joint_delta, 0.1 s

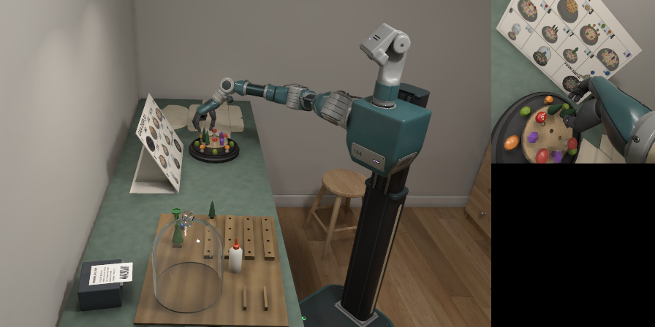R joints 123 118 -109 60 96 -60 -39, 214 -780 127, 3 0 -100, 92 -38 3, 37, tips 15 21 124, 24 73 126, 6 73 125, -10 40 66, -21 39 59. Torso joints 706. Base. Camera 1236 729 965, -57 -67 -49, -78 62 6

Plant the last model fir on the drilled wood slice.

R432543549673437508664499t500501500i500500500m500499500r500500500l500500500 B500500500
